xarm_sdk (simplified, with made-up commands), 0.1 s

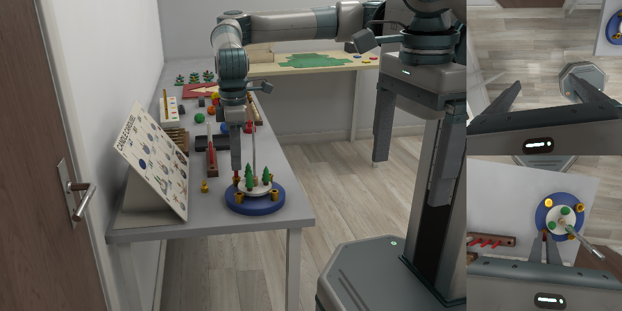R 572 -8 88, 0 0 -100, 16 99 0, 10. L 413 441 261, 0 0 -100, 0 -100 0, 128. Base. Camera 766 892 541, -18 -89 -42, -97 22 -4
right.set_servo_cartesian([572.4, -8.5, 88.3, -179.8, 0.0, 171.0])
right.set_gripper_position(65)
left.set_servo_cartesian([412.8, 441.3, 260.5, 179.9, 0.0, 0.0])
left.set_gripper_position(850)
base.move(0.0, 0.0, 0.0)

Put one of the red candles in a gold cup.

right.set_servo_cartesian([571.6, -9.4, 74.5, -179.7, -0.4, 171.0])
right.set_gripper_position(40)
left.set_servo_cartesian([413.7, 441.4, 260.2, 180.0, 0.1, 0.0])
base.move(0.2, 0.1, 0.0)
